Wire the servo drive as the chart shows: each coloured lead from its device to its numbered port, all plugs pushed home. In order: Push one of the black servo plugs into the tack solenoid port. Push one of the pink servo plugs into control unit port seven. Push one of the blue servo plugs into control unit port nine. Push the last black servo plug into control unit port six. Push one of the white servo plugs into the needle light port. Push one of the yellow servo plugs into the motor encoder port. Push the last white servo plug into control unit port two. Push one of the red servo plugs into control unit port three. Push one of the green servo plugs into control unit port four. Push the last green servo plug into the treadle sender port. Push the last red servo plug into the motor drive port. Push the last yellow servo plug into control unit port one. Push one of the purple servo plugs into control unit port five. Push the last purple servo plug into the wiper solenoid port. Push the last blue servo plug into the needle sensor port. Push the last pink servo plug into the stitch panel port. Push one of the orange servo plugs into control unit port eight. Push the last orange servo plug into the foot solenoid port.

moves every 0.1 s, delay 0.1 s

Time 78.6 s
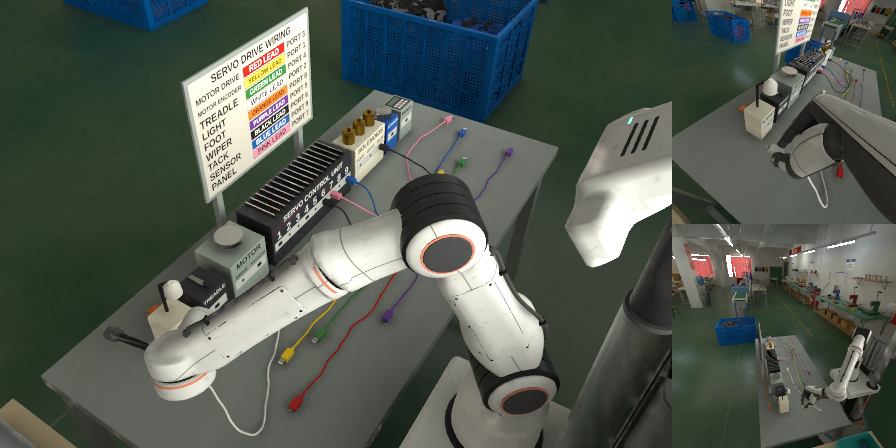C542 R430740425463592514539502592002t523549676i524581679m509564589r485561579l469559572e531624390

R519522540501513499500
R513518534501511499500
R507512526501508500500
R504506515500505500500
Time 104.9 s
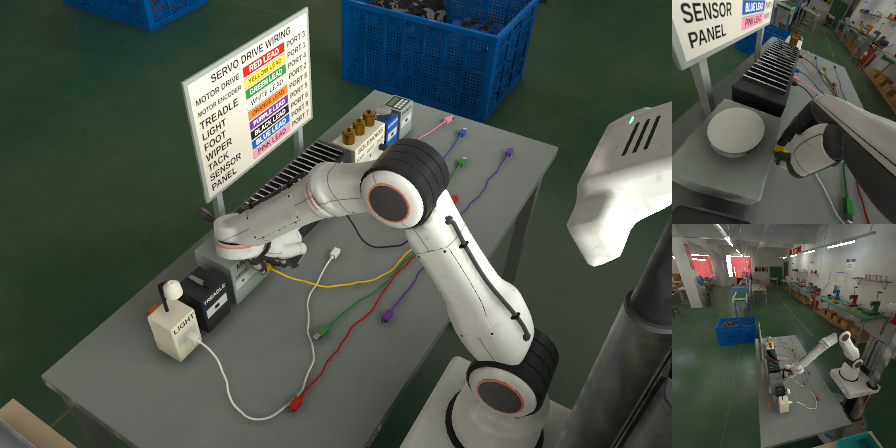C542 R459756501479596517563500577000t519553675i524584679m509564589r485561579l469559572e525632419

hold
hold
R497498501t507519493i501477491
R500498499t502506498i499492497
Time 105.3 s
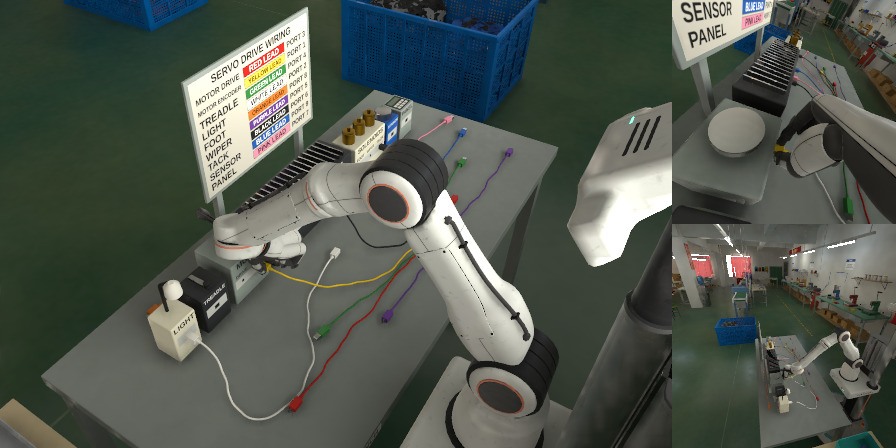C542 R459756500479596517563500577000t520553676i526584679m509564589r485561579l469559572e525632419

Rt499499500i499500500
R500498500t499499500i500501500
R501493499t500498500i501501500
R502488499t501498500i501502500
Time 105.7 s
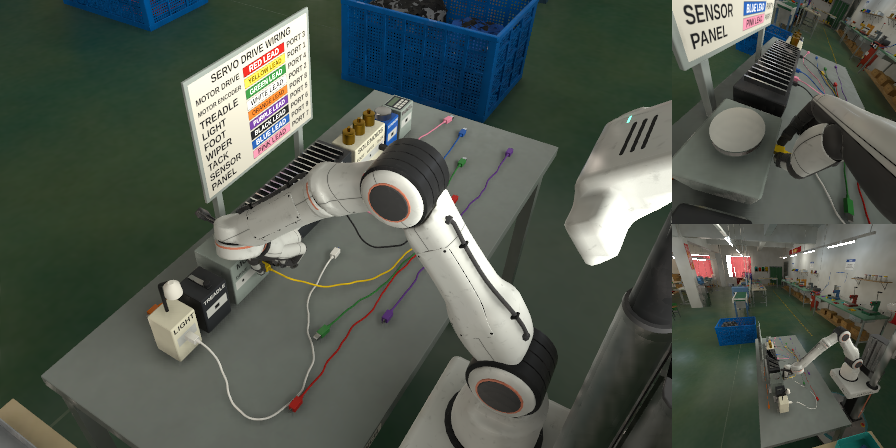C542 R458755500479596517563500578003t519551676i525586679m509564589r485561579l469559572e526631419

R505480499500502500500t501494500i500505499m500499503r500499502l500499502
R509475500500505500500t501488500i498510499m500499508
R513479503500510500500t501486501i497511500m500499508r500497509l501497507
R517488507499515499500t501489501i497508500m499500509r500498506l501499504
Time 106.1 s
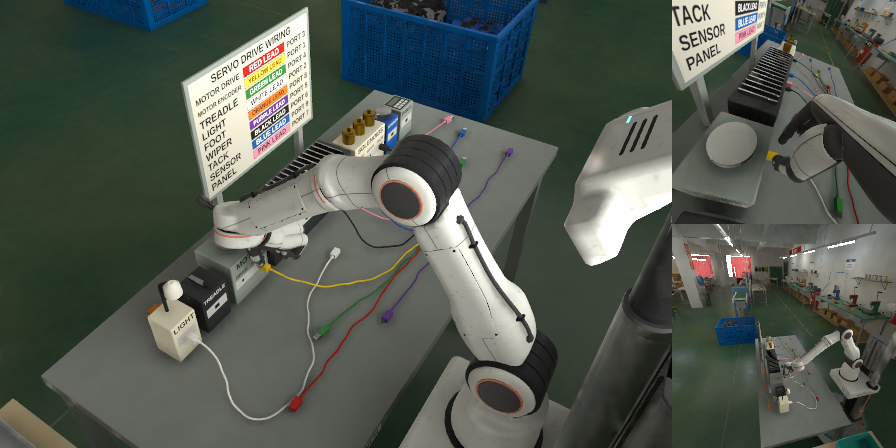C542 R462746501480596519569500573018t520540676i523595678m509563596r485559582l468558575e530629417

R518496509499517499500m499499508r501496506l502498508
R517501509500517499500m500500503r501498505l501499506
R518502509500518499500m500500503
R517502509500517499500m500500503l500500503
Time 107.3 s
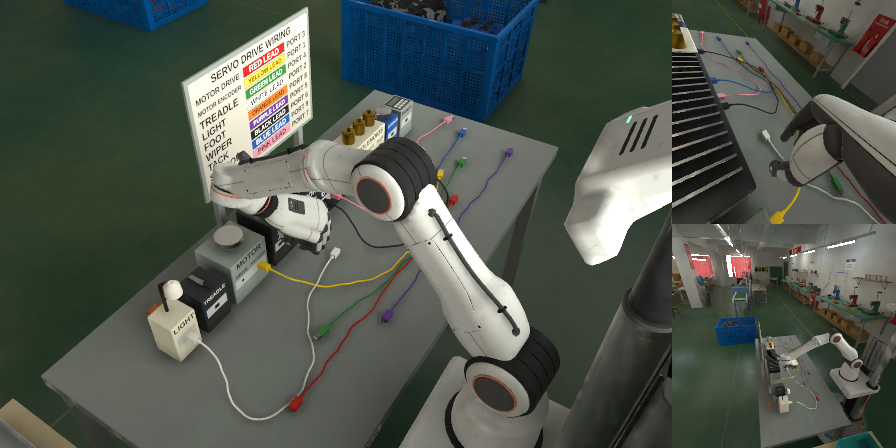C542 R483747513499597526600500502025t521534677i522599678m509562605r486557593l469556585e522640432

R515502509500517500500
R514502508500517500500
R515502509500517500500
R514503508500516501500
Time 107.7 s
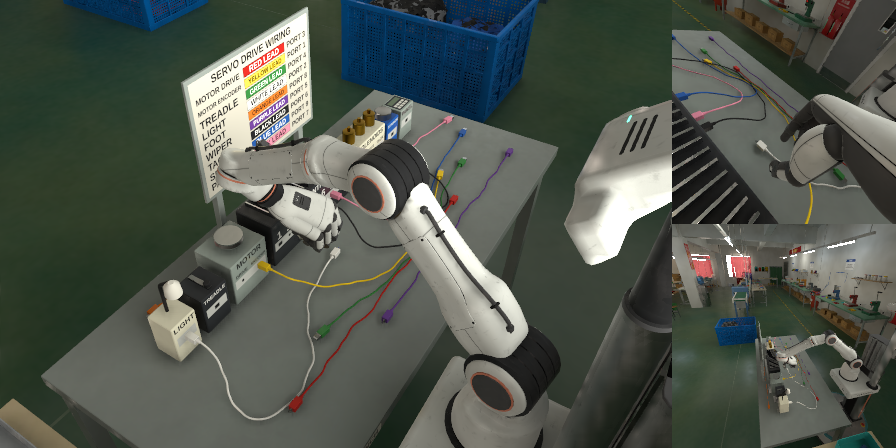C542 R490748517506596526597500476025t521534677i522599678m509562605r486557593l469556585e521646439

R515509508500516501500
R514516507500515501500
R510523505500511500500
R505523503500506500500
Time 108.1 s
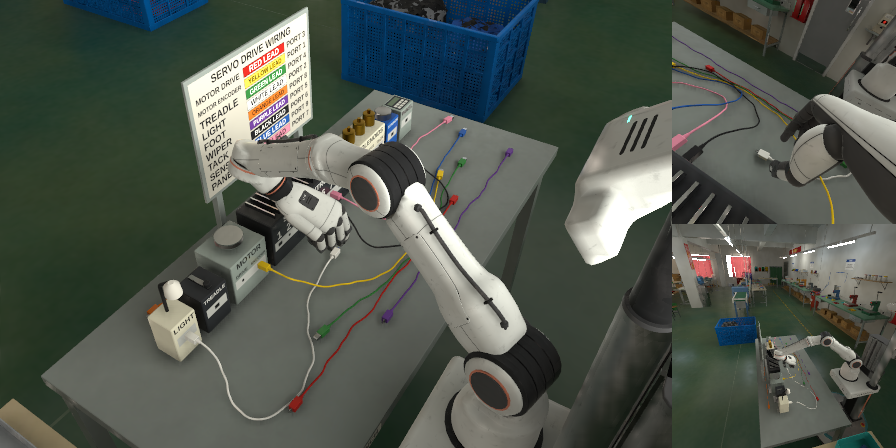C542 R495753520510597524590501457025t521534677i522599678m509562605r486557593l469556585e521650444

R502514500
hold
hold
R500499499
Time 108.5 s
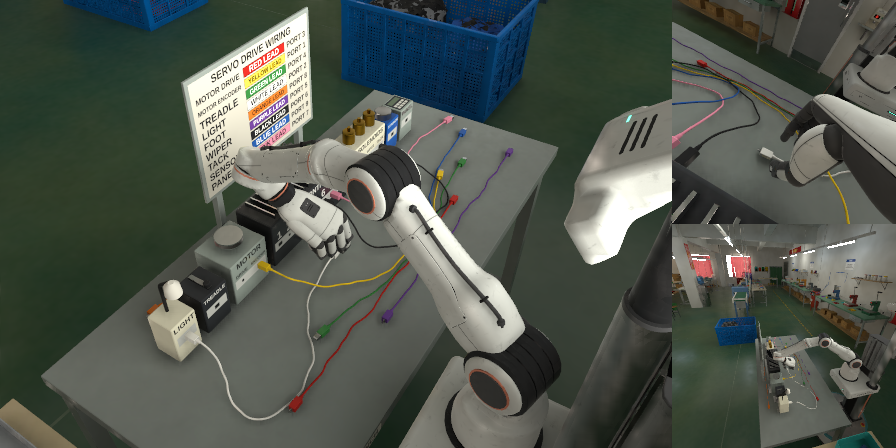C542 R496758521511597524589501454025t521534677i522599678m509562605r486557593l469556585e520654447

hold
hold
R503506503501499500500t500506500i499495500
R506513507501498501500
R506515507500498501500i500494500
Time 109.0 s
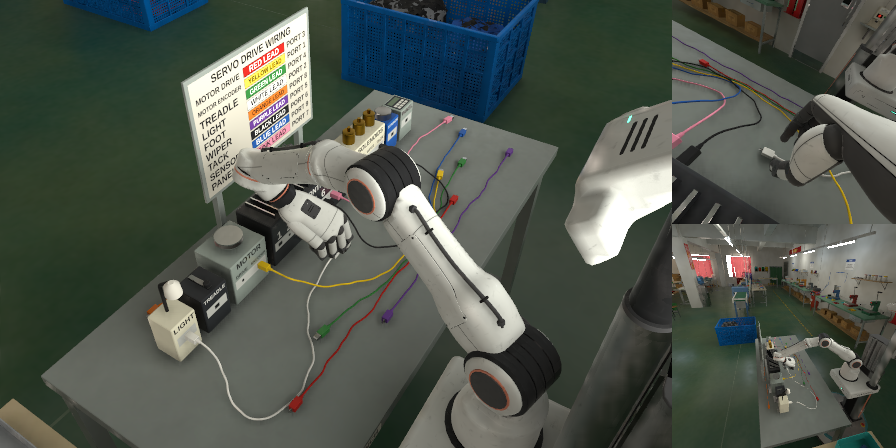C542 R496760522511596524589502455021t521537677i521597678m509562605r486557593l469556585e520655447

R505512506500498500500t500505500i500494500
R503511503t500504500i500494500
R502511500t500504500i500494500
R501508499t500505500i501493500
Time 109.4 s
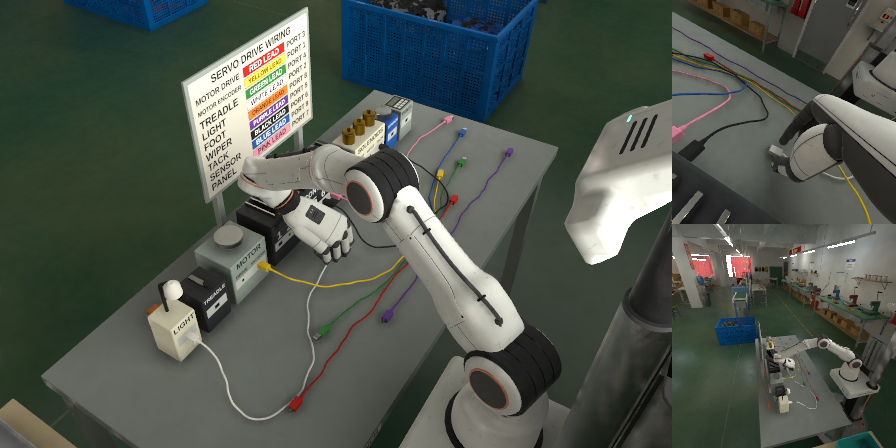C542 R498767524510596524590502457012t521543677i522590679m509562605r486557593l469556585e520657450

R500504499t500505500i501493500
R500503500t500505500i501493500
R501503500t500505500i501493500
Rt500501499i500498499
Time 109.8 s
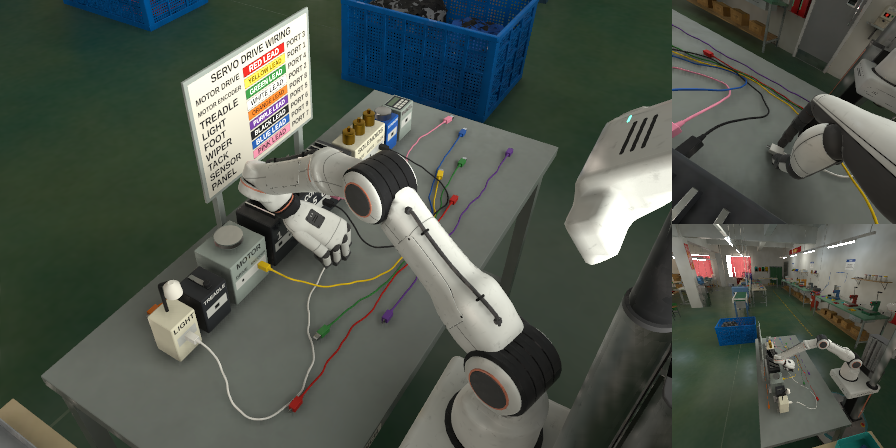C542 R498769524510596525590502457003t521548677i523583679m509562605r486557593l469556585e519659450

Rt501508497i501491496m500500499r500500499l501500498
Rt501517494i502484493m500500495r500500496l501501496
Rt502522493i503479492
R501501499m500500495r500500496l501501496
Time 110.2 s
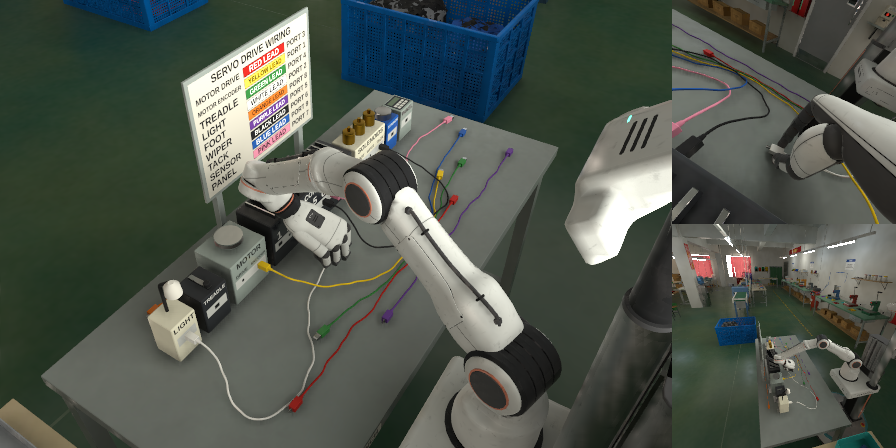C542 R498769524510596525590502457001t521549676i523581678m509562602r486557591l470556582e519659450

Rm500500496r500501496l501501497
R501498499m500500496r500501496l501501497
R501486499500499500500m500500496r500501496l500501497
R500473499500497500500t502518494i503483494m500500496r500501496l500501497
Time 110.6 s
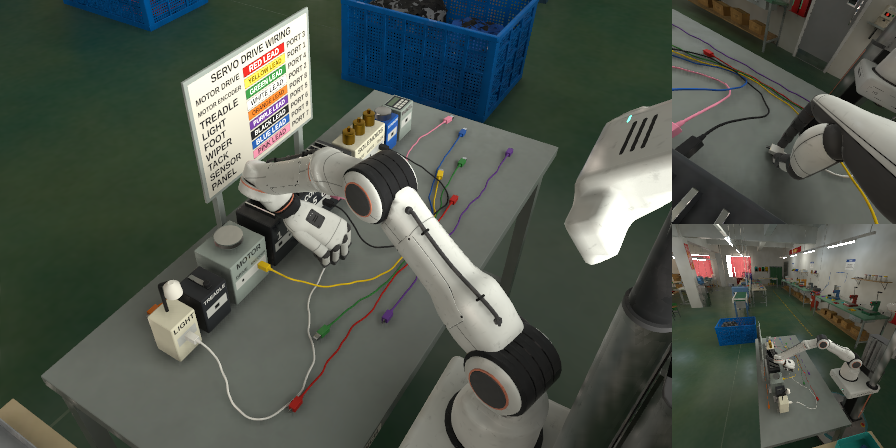C542 R498768524510596525590502457001t521549676i523581678m509563597r486558586l470558578e519658450

R499468498500492500500t502515495i502486495m500500496r500501496l500501497
R498472498500486499500t502518494i503483494m500500496r500501496l500501497
R496482498500483499500t502519494i503481493m500500496l500501497
R495491498500482499500t503520494i504480493m500501496r499502498
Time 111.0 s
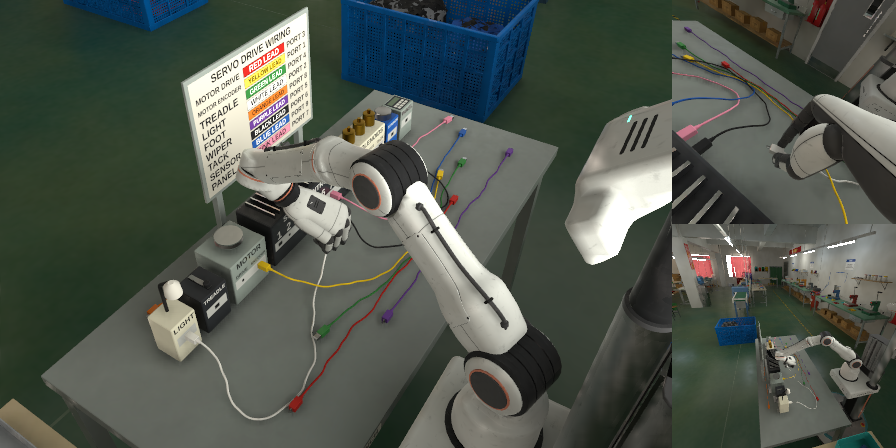C542 R496756524505596526597502475001t521550676i523581678m509563592r486559581l469559574e523648443

R496495498500482499500
R496495498500482499500r499502499
R496495498500482499500
R495495497500482500500
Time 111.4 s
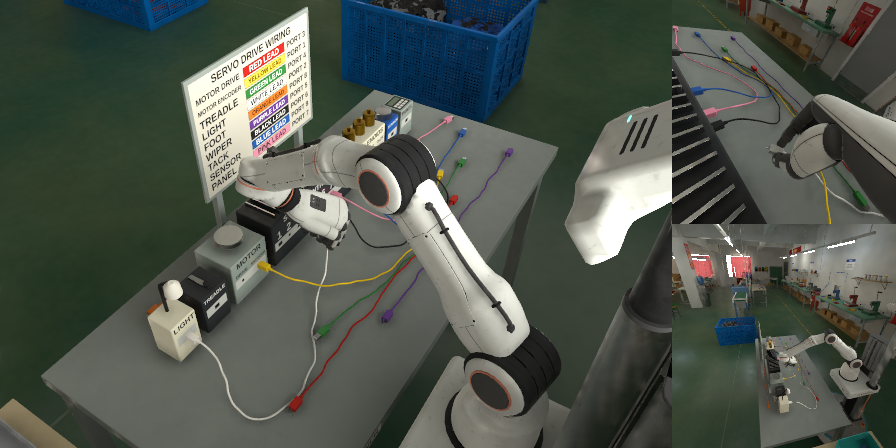C542 R494754523499597526600501500001t521550676i524581678m509564589r485560580l469560573e524643439

R496495498500482500500
R496495498500482500500
R496495498500482500500
R496495498500482500500
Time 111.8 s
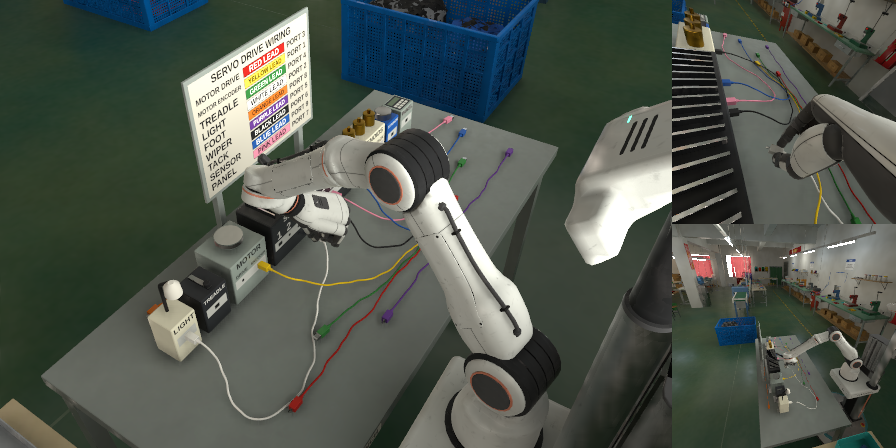C542 R491752523492597524595500530001t521550676i524581678m509564589r485561580l469560573e529636432

R495495499500482500500
R495495499500482500500
R495495498500482500500
R496494498500482501500
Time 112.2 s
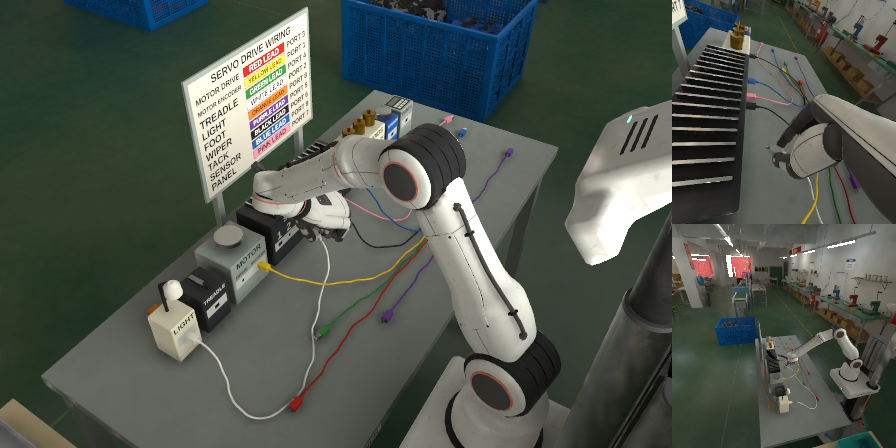C542 R488751522487597521585500553001t521550676i524581678m509564589r485561580l469560573e532632429

R495494499500482501500
R495495499500482501500
R492499501501482501500t504520493i502480492
R490504502501483501500
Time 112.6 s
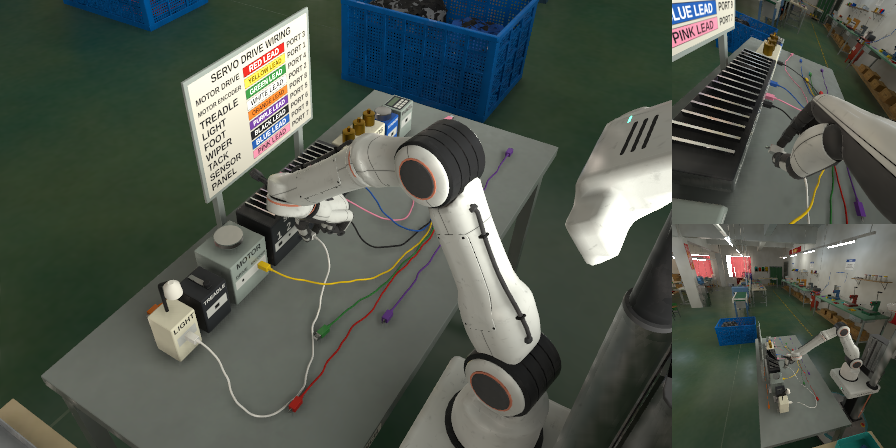C542 R485749522481597517567500574001t521550676i524581678m509564589r485561580l469560573e538628425

R489512504501488501500
R488517507501494501500
R492513505
hold
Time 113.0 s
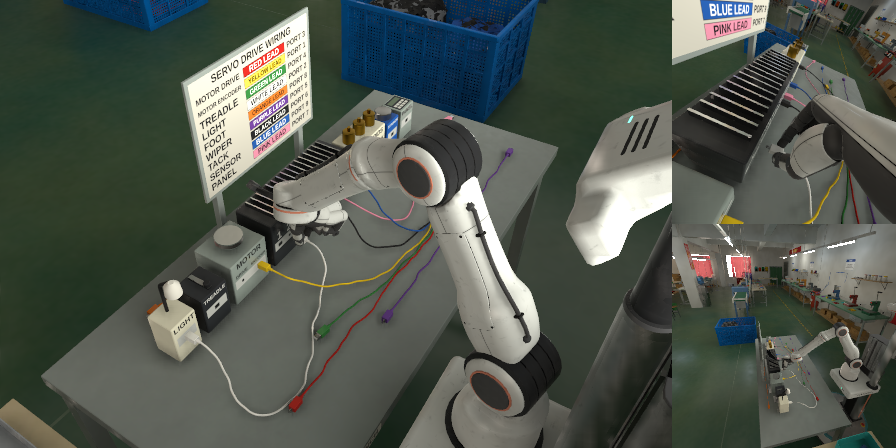C542 R480755524478597514555500584001t522550676i523581678m509564589r485561580l469560573e537629427

hold
Rt503514496i501486495r500501499
Rt503508498i501492497l500500499
R500500500500499500500
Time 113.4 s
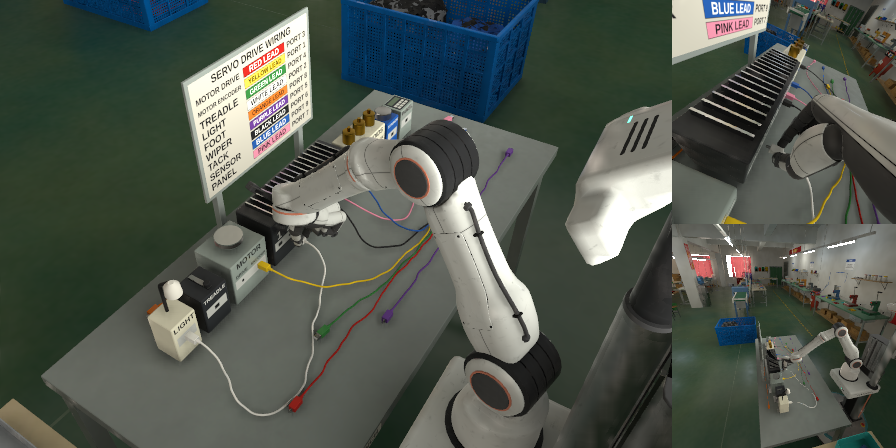C542 R480755524478596515555500583002t522550676i523581678m509564589r485561579l469560572e536629427

R499500501i501491497
R498499502500500500500t501509497
R496499503
R495499503
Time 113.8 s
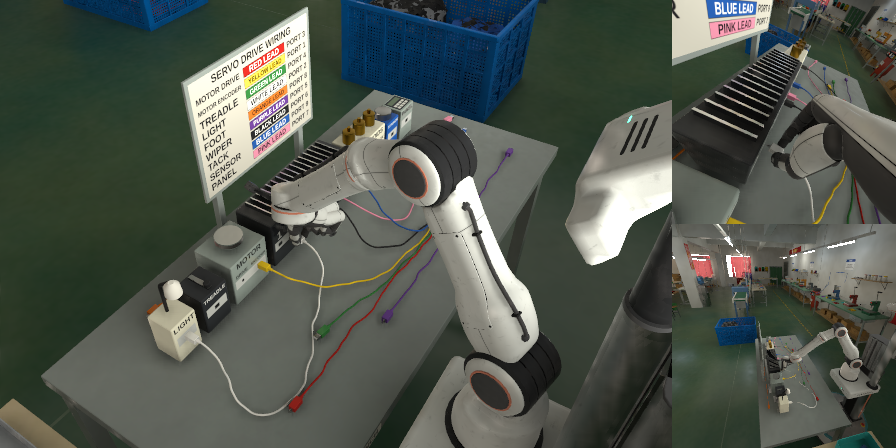C542 R479756525478596514555500584002t524549676i523582678m509564589r486561579l468560572e536630428

R496499503
R496499502t501510497i502490497
Rt501512497i502488496l501500501
R499499501t502514496i503485495
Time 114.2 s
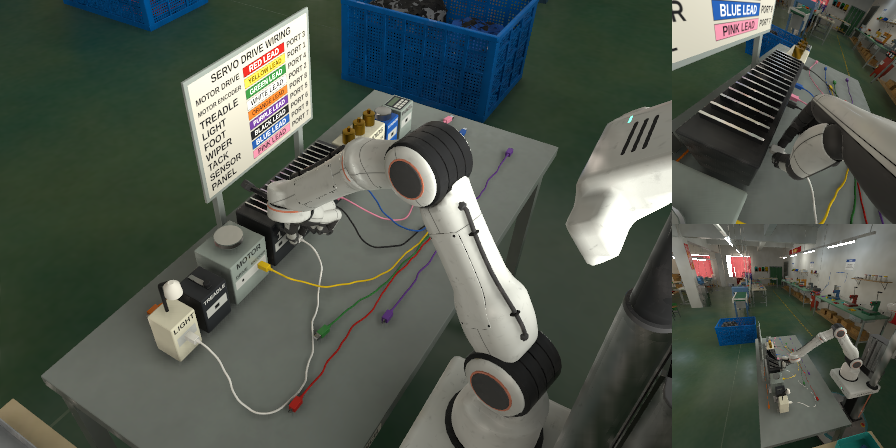C542 R477756526478596514555500584002t522550676i523582678m509564589r486561579l468560572e534631429

Rt502516495i503483494
Rt502518494i503481493
Rt502520494i503480493
R499499500500501500500t503524492i504475490
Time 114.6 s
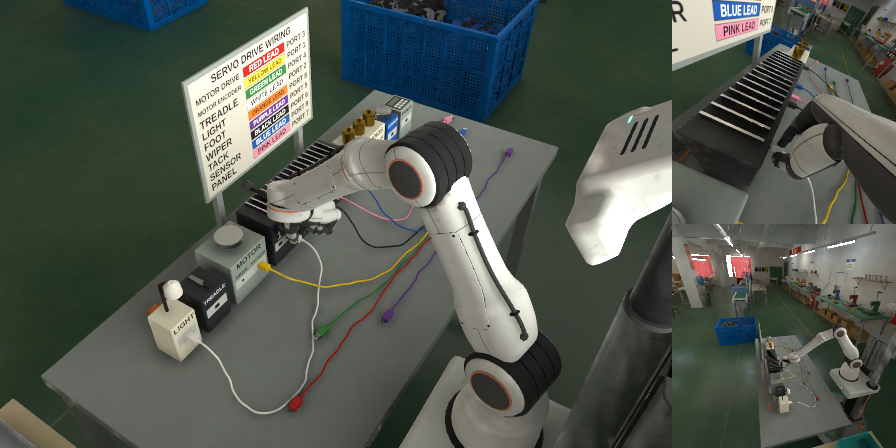C542 R477756526478596514555500584001t522551676i523581678m509564589r485561579l468560572e534631429

R498498500500504500500t503526491i505473489
R497498500500506499500i505472488
R496498500499507499500
R495499500499507499500i503471488
